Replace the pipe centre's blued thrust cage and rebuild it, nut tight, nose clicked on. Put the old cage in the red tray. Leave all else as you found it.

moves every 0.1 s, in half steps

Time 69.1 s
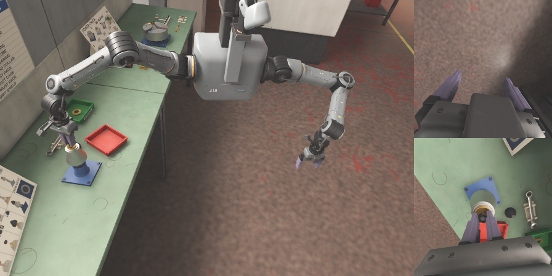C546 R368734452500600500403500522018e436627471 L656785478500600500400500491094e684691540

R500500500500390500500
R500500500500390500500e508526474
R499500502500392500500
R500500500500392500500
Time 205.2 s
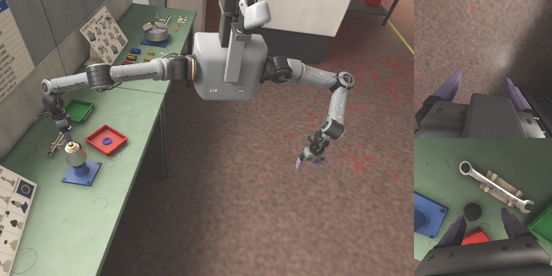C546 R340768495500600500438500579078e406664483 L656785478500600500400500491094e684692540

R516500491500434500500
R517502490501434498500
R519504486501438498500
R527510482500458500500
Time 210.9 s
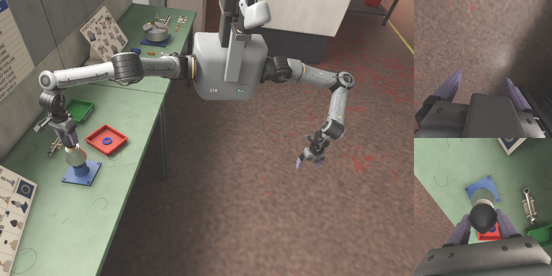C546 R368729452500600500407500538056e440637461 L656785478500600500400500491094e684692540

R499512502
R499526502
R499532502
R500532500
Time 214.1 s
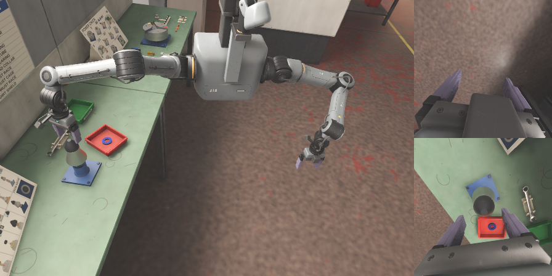C546 R370723454500600500407500538080e442635461 L656785478500600500400500491094e684692540

R540448527
R542462527
R534474521
R518486512
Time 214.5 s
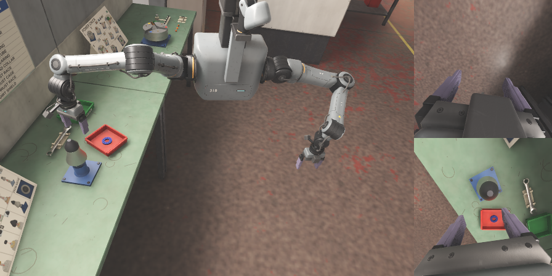C546 R378716459499600500407499538080e451629461 L656785478500600500400500491094e684692540

hold
hold
hold
hold
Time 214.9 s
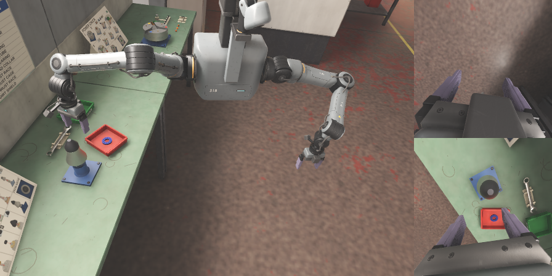C546 R379715459500600500407500538080e452629461 L656785478500600500400500491094e684692540

hold
hold
hold
hold
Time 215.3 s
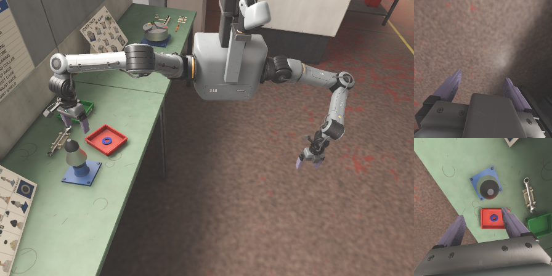C546 R379715459500600500407500538080e452629461 L656785478500600500400500491094e684692540

done
